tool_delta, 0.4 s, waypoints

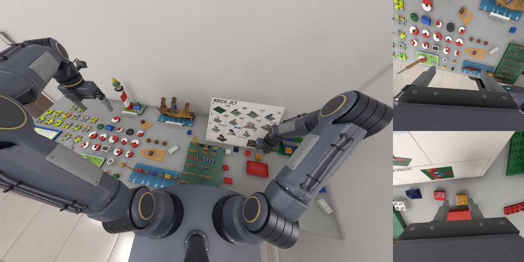R 393 743 349, 0 100 0, 98 0 -22, 46. L -428 408 397, 0 100 0, 100 0 -6, 110. Base. Camera 805, 0 83 56, 100 0 0

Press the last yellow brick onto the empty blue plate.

R491474505500500501500 L500501500500500500500 B500500500
